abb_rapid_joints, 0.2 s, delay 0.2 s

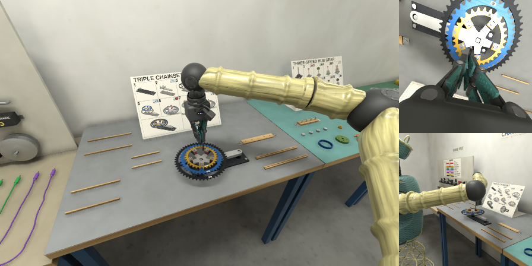R joints 102 26 91 104 -80 -96 54, 679 36 974, 3 -6 -100, -41 91 -7, 4. Torso joints 520. Base. Camera 138 4 1384, 81 5 -59, 6 -100 0
MoveAbsJ [102.2,25.5,90.9,104.0,-80.4,-96.2,54.3], vmax, fine, tool0;
g_MoveTo 4.5;
Set_torso [520.1];
Set_base [0.0,0.0,0.0];

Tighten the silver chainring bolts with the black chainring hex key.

MoveAbsJ [101.4,22.1,92.6,106.4,-80.8,-95.9,36.3], vmax, fine, tool0;
g_MoveTo 0.0;
Set_torso [521.4];
